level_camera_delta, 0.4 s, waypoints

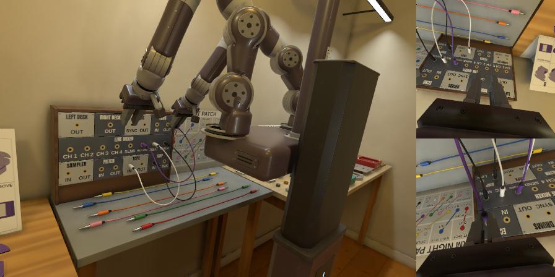R -119 160 976, -42 77 48, -75 0 -66, 12. L -227 122 713, -42 77 48, -76 -1 -65, 21. Base. Camera 456, 3 21 98, 99 -12 0

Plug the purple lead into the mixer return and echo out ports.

R494500505500500500488 L500500500 B500500500
